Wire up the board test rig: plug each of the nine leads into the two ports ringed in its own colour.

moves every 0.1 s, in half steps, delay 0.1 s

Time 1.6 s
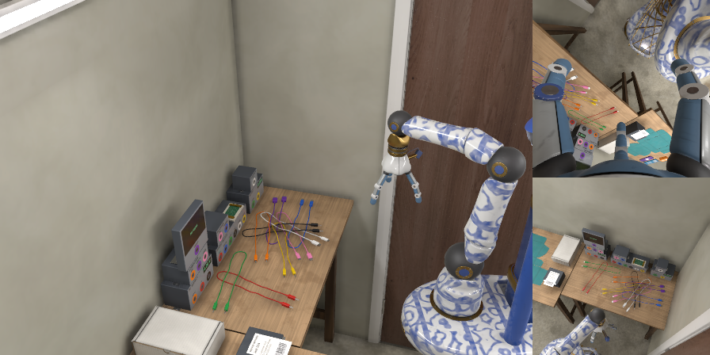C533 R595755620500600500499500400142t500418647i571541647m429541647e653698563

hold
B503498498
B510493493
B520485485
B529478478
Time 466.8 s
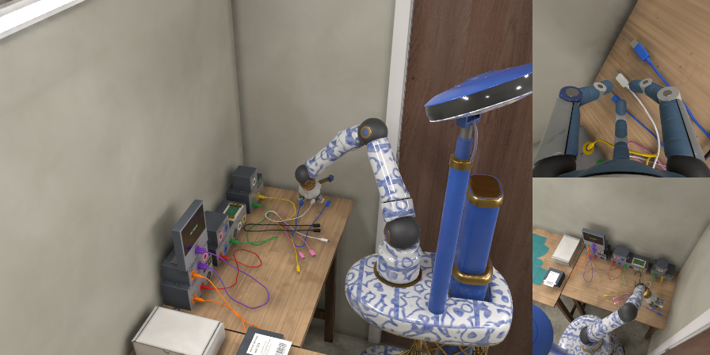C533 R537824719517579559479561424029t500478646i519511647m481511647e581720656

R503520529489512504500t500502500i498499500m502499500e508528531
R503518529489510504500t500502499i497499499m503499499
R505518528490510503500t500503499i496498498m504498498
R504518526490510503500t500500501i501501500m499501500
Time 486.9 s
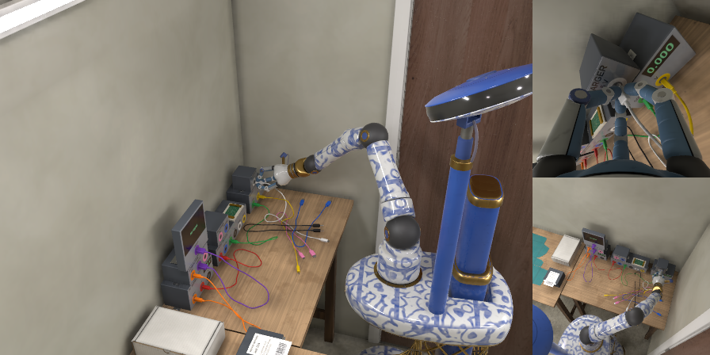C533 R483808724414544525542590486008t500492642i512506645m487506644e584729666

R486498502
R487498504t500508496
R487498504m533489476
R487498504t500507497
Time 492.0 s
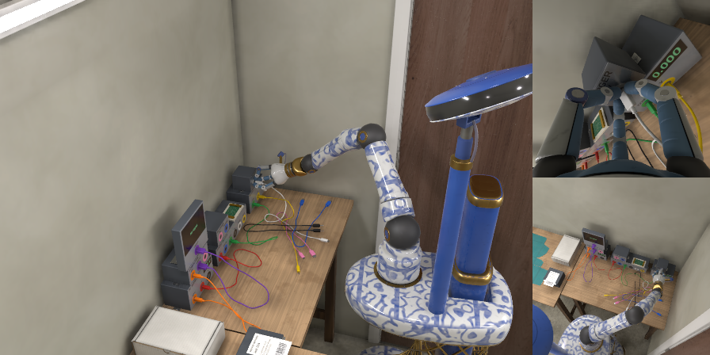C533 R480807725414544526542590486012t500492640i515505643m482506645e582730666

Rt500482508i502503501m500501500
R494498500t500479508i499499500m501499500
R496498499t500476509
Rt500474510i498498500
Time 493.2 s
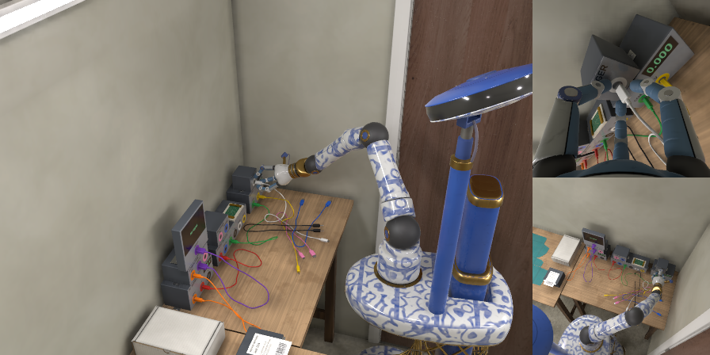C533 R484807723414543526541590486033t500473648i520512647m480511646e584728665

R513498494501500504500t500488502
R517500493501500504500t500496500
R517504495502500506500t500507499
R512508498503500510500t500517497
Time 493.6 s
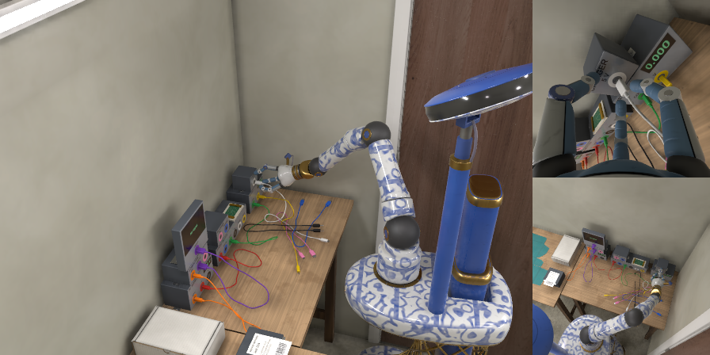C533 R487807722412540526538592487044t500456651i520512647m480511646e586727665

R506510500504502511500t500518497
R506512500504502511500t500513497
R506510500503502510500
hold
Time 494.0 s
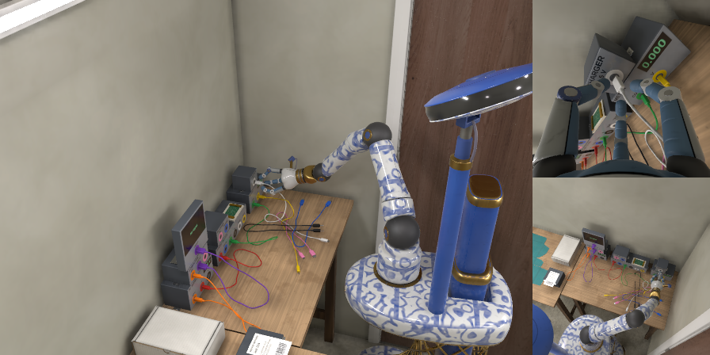C533 R489808721410533528531594489032t500475648i520512647m480511646e587729667

hold
Rt500501500i499500500m500501501
Rt500507500i495497500m505498501
R501498502t500512500i490494500m510495500
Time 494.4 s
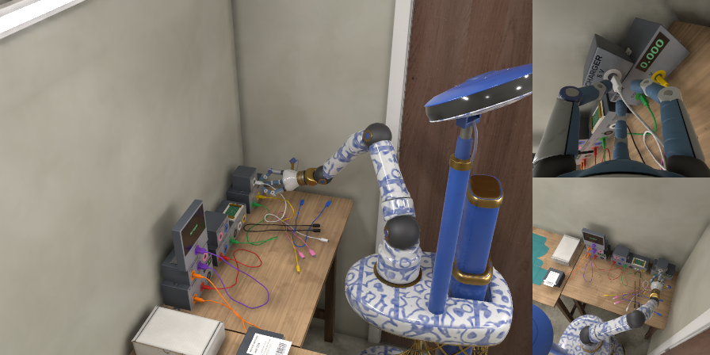C533 R489809722409531529529595489030t500477647i520511647m480511647e587730667

Rt500505498i494496497m506497497
Rt500516492i479488488m521488488
Rt500503500i497498500m503498500
Rt500508497i491495496m509495496
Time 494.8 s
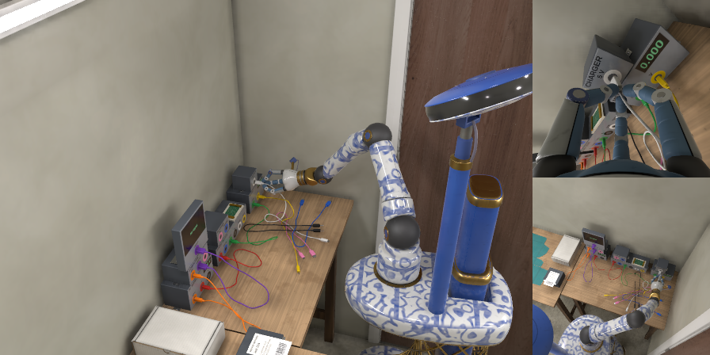C533 R489809722409531529529595489002t500491643i507503642m492504642e587730667

Rt500517490i480489485m521488484
Rt500529478i466481466m534481466
R498500501t500526481i470484471m531482471
Rt500524483i473485474m529483473
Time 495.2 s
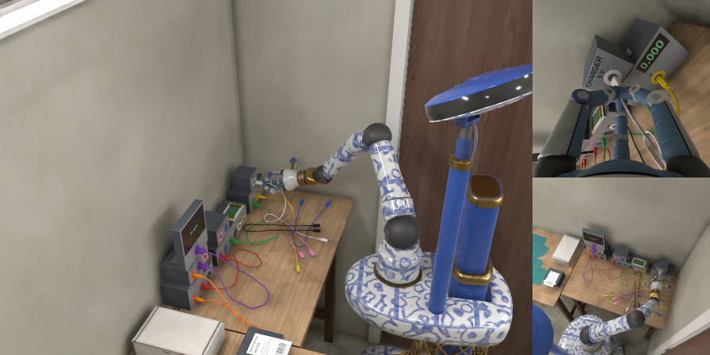C533 R489809722409531529529595489000t500493643i504502642m493504643e587730667

R501500502t500523484i474485476m528483475
hold
Rt500522485i475485477
Rm527483476
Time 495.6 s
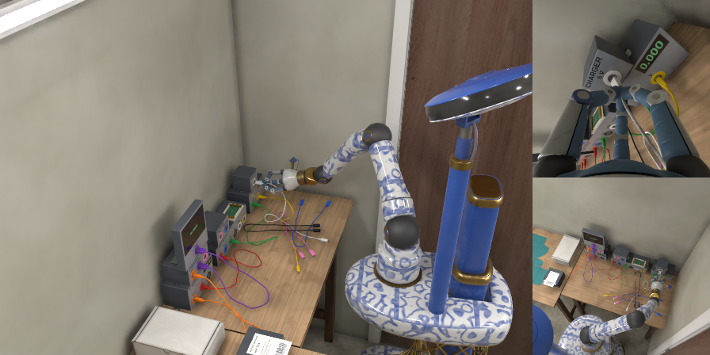C533 R489809722409531529529595489000t500493643i504502642m493505643e587730667

R496498501t500521485i476486478m527484477e505504503
R494498502
R494498502t500525481i472483471m531481470
R491496499t500527480i470483469m532481468
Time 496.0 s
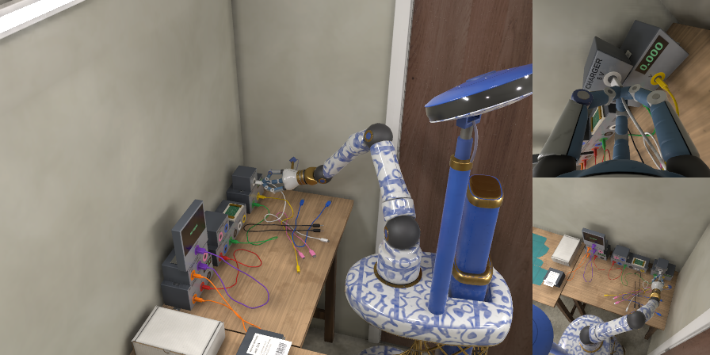C533 R489809723409531529529595489000t500493643i504502642m493505643e588731668

R489496499m532480468
hold
Rt500526480
R489498499
hold
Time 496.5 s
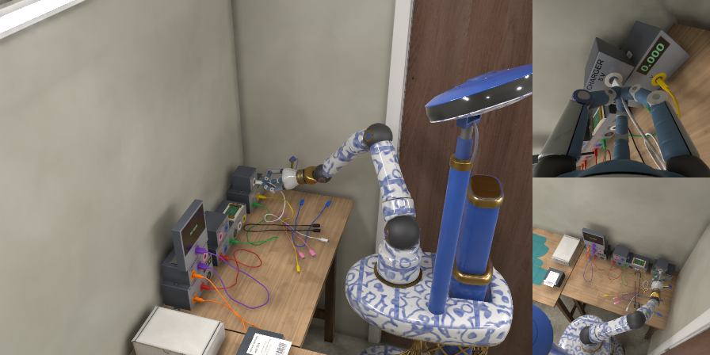C533 R489808723409531529529595489000t500494643i504503642m494505643e588731668

R489498499
R489498499
hold
hold
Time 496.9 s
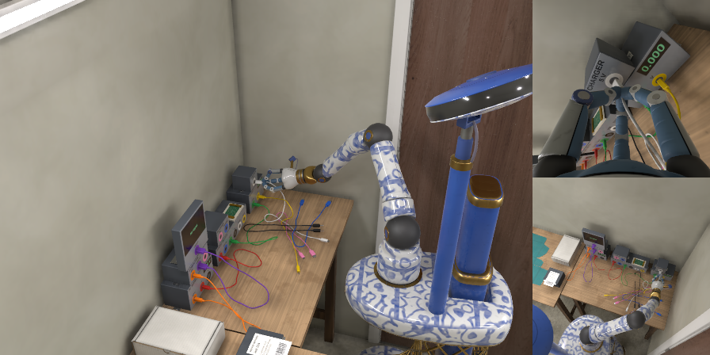C533 R489808723409531529529595489000t500494643i504503642m494505643e588730668

R489500497
hold
R488500495
R486502494
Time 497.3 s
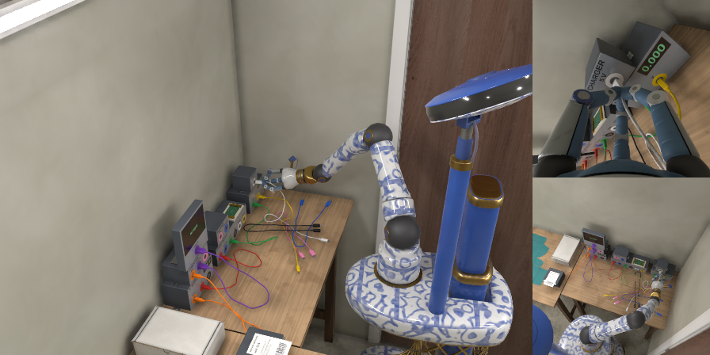C533 R488808723409531529529595489000t500494643i504503642m494505643e588730667

R484502495
R483500499
R482498502
R480498502
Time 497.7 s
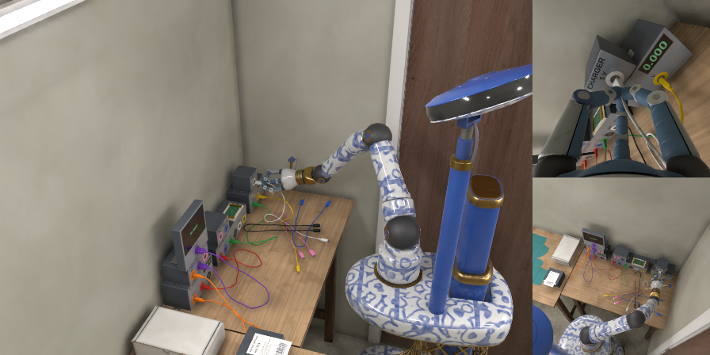C533 R488808722409531529529595489000t500494643i504503642m494505643e587730667

R475500502t500501500i498498500m503496499
R473500502t500513492i483489487m518488487
Rt500524482i471483472m530481471
Rt500526479i469482468m532480468
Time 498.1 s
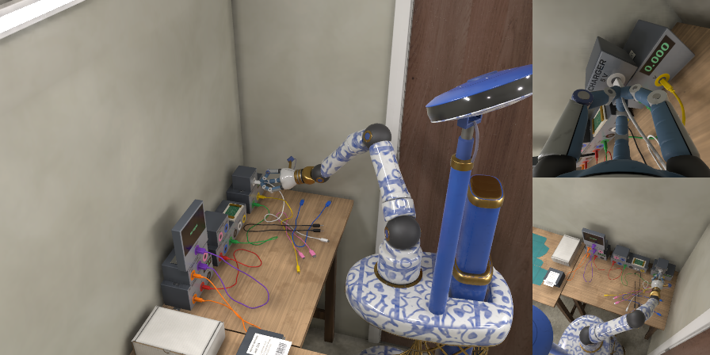C533 R487808722409531529529595489000t500493644i504503642m494505642e586731668

Ri469482469
Rm531480469
Rt500525480
R486502502t500520486i475485478m526484478
R489502499t500504497i492495495m509493494
R491502499t500489503i509505504m492503503
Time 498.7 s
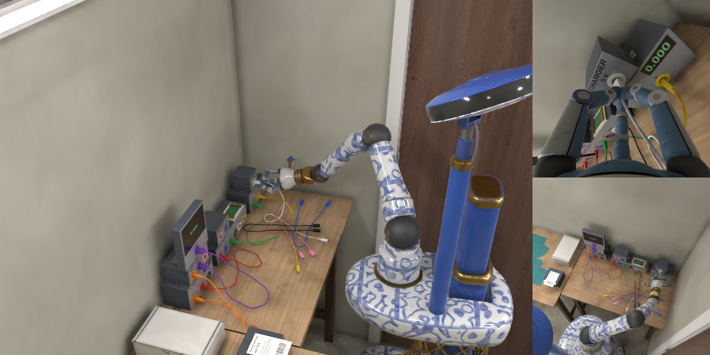C533 R487808722409531529529595489000t500494643i504503641m494505642e586731667

R492500501t500486504i513508506m488506505
R494500500t500485504i515510506m486507506
R497498499t500493502i511507504m488506505
R509486495t500499500i504503501m496502501
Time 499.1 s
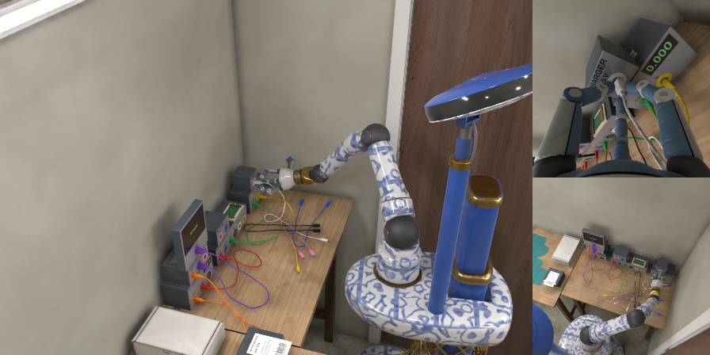C533 R486808722409531529529595489024t500479647i517510647m483510647e586731667

R515474495i500500499m501500500
R515470495i498499499
R513470496
R513470494i499499500
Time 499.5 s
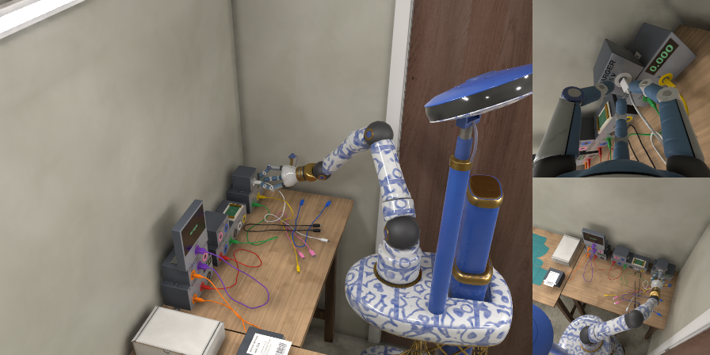C533 R489803721409531529529595489026t500480647i518511646m482511647e588727665

R515470493t500501500m501499499
R527466493501500497500i499499500e524472478
R545464490499504496500
R574464481496516487500
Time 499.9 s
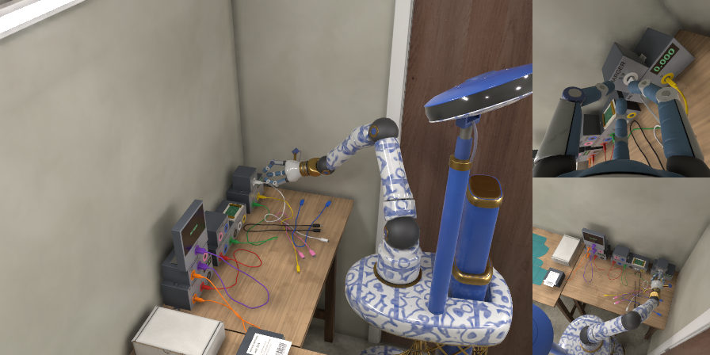C533 R493796720410532529530595489023t500481647i517510646m483510646e591722661

R595468474490528476500
R603474474485538467500
R600482479481544466500
R575490485483538472500
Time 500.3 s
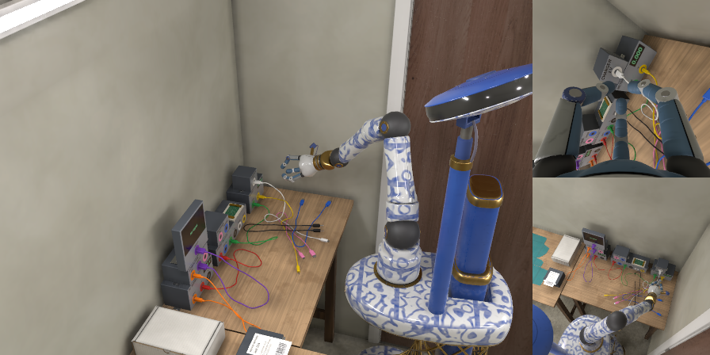C533 R513791715425549544541587474023t500481647i517510646m483510646e595707642

R545496490485526480500
R527500493489520485500
R525500494490518488500e512492479
R524500490490518488500e511492482
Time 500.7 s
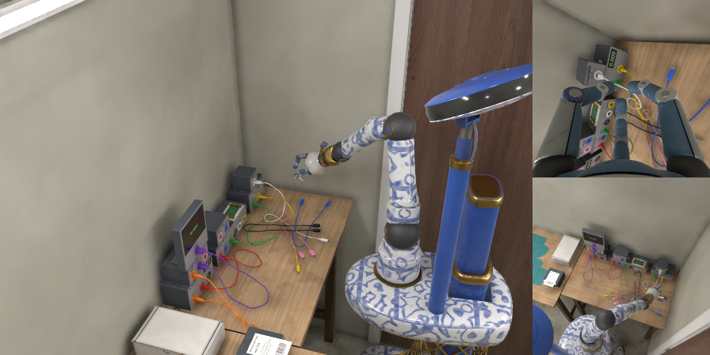C533 R523790713441562552546578458023t500481647i517510646m483510646e596701628

R525502494490520488500e492492473
R521502493491520490500
R518502490491520490500
R518502492489520491500
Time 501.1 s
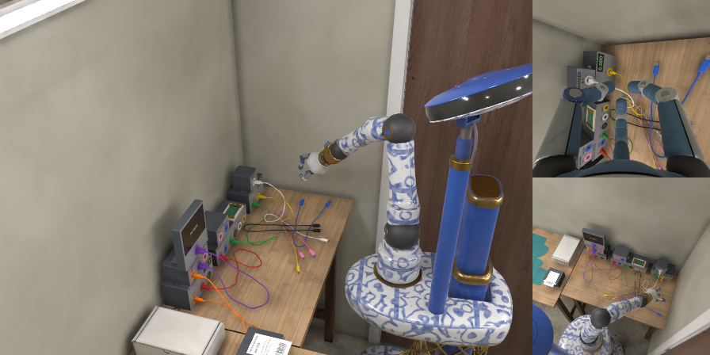C533 R528790712453569555544572447023t500481647i517510646m483510646e594700623

R520502491489520491500
R522504495489520491500
R519504494491520492500
R515506495492518494500
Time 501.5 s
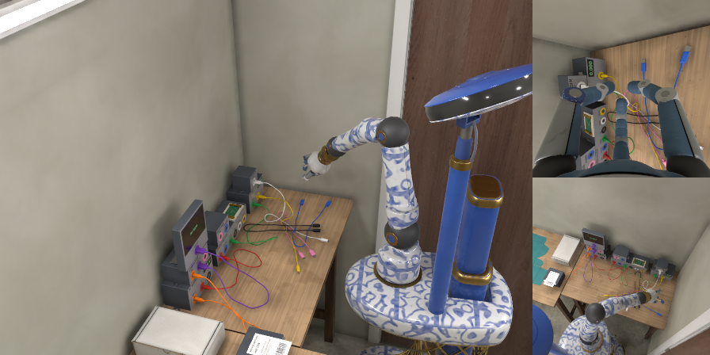C533 R532790710464576555540565436023t500481647i517510646m483510646e588699616

R511504494492516494500
R511502496492516494500
R510500497494516495500
R510502497494516495500
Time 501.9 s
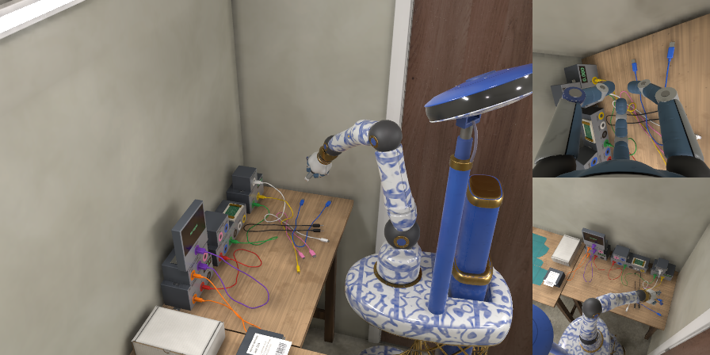C533 R535791709473580554534560428023t500481647i517510646m483510646e582699612

R515506493490524495500e445512471
R521510487485540492500e413524456
R521510481483552493500e386542446
R521514481484560495500e369560445
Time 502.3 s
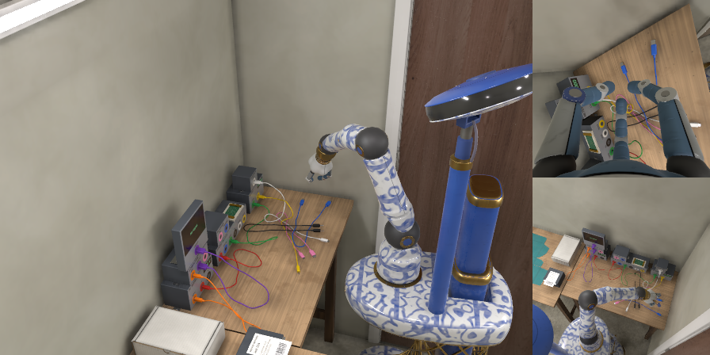C533 R539793707488585551519553417023t500481647i517510646m483510646e571702606

R515518481487560498500e365580451
R509520481492560501500e375590458
R502522480497560499500e398590469
R500524481501562497500
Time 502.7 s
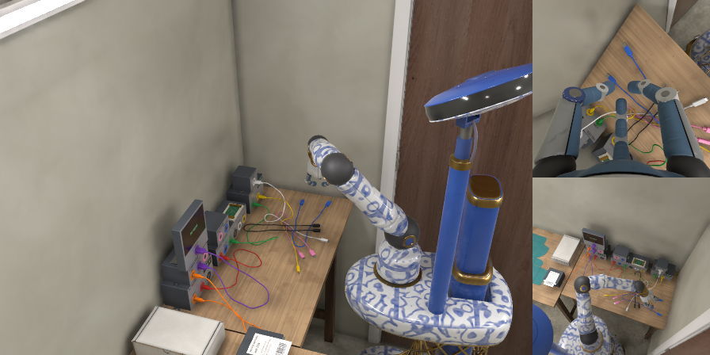C533 R542796702509589545481546413023t500481647i517510646m483510646e545716596

R496526482503560497500
R490528480507560496500
R483530480510560493500
R477532480511560488500
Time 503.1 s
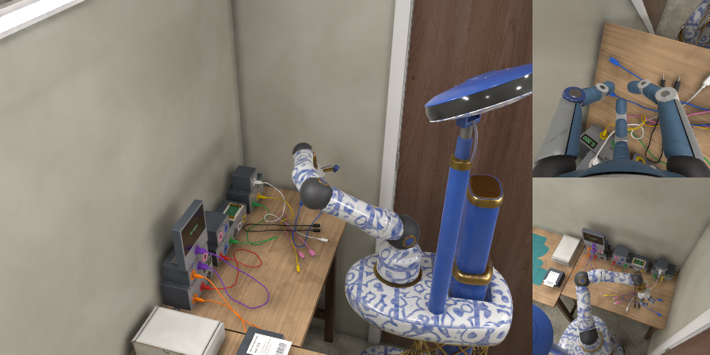C533 R541801698530587540448550431023t500481647i517510646m483510646e529735592

R471534482510558486500
R467536483510558484500
R464538484509558482500
R464542484509558482500
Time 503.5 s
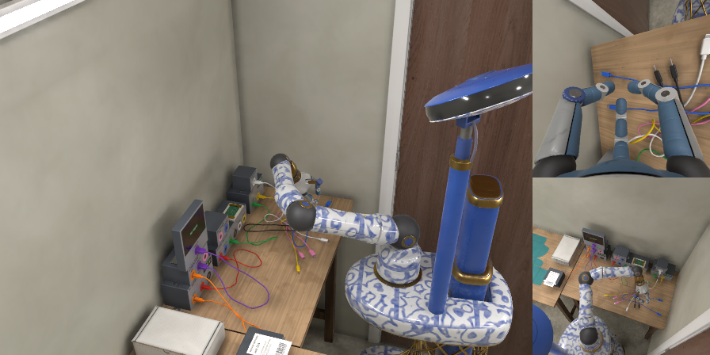C533 R535808694554579529431561462023t500481647i517510646m483510646e519757594

R470542486507554481500
R477540488503548482500
R485536492500538487500
R490536495499528492500
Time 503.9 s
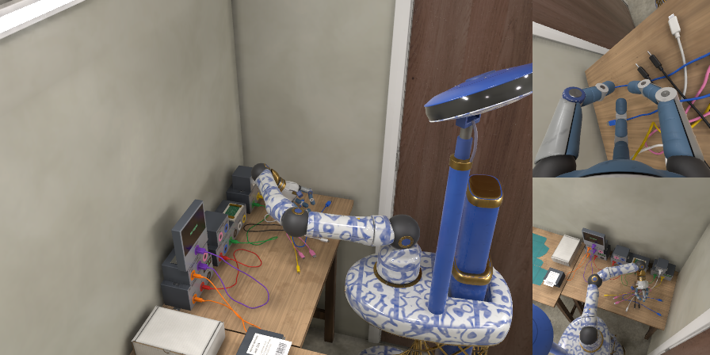C533 R530816690572569510431572491023t500481647i517510646m483510646e515772606

R497534497501518496500
R501526497499510498500
R502516499
hold
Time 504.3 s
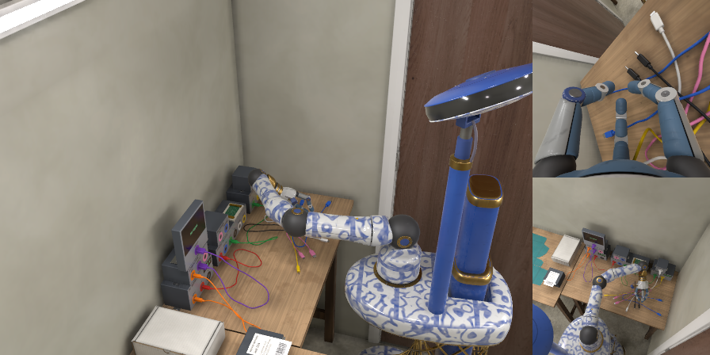C533 R529822689575566501434575499023t500481647i517510646m483510646e516778614

R500504500
hold
R500500500
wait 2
R505504496500500513500t500505500i496498500m503498500
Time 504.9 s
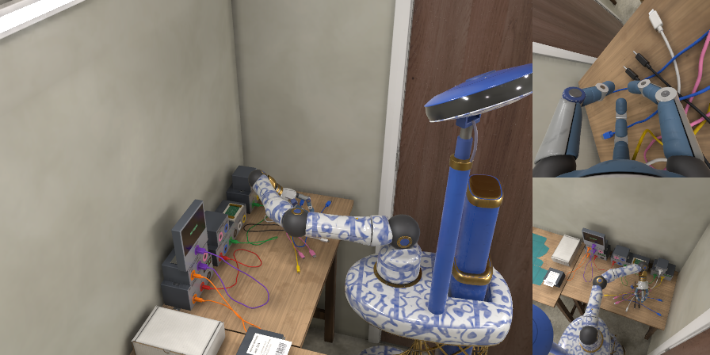C533 R529823689574567501433574499023t500481647i517510646m483510646e516778614

R510510493500498525500
R512512490500498532500t500505500i496498500m503498500
R510512491500498532500t500505500i496498500m504498500
R510512491500500532500t500505500i496498500
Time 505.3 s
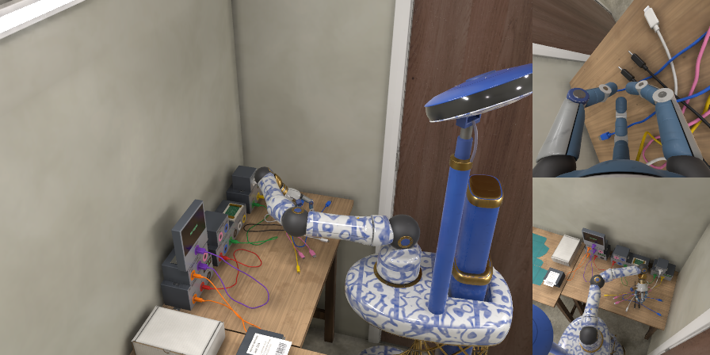C533 R531825688564577501423564498015t500485647i513508646m486508646e515774609

R512512490500500532500i496498500m504498500
R512512490500498532500t500501500i499499500m501500500
R510512491499498530500t500507496i491495495m509495495
R505514494500500519500t500501500i499499500m501499500
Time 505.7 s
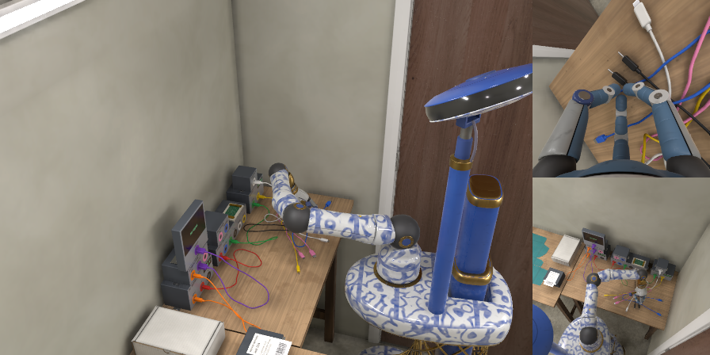C533 R532829686545589502411545497006t500490647i510506647m489506646e516766604

R501516497500500506500t500504498i495497497m505497497
R500514500t500504498i495497497m504497498
R500508500t500498501i501500501m499500502
R501504502
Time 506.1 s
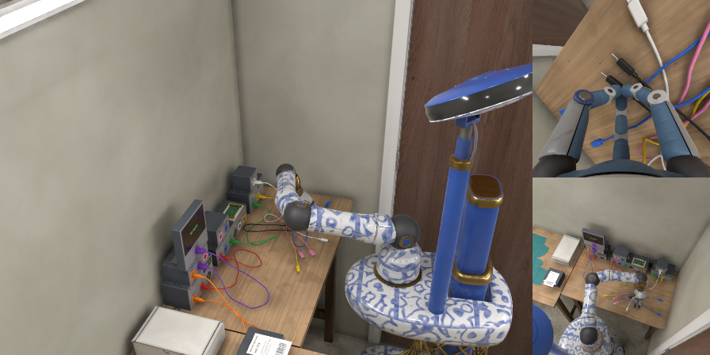C533 R533832685538593502407538497000t500493645i507504645m493504645e516764603

hold
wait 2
R504502501
R507502502500498500500t500499501
R511502503500496500500t500498501
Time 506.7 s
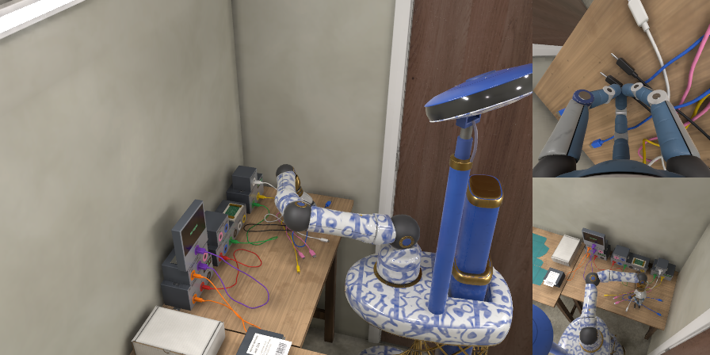C533 R533832685538593502407538497004t500491646i508505647m491505647e516764603

R514502504500496500500
R516502505500494500500
R519500507500492500500
R521500506500492500500
